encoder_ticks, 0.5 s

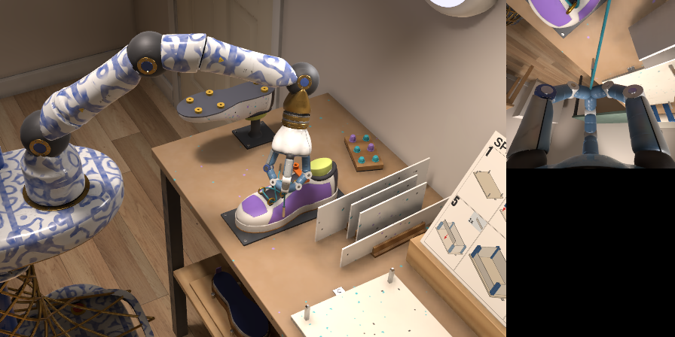R joints 28 43 0 63 -26 82 40, 499 -350 173, -29 -33 -90, 49 -86 16, 0, tips 0 -8 133, 7 4 135, -5 2 134. Torso joints 466. Base. Camera -128 -1460 1313, 34 69 -65, 90 -43 2
2364,2534,2052,2759,1755,2984,2500,0,0,-8,133,7,4,135,-5,2,134,466,0,0,2048

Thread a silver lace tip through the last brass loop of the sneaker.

2393,2538,2073,2785,1763,2929,2430,0,0,-3,130,-1,-1,128,2,-2,129,466,0,0,2048
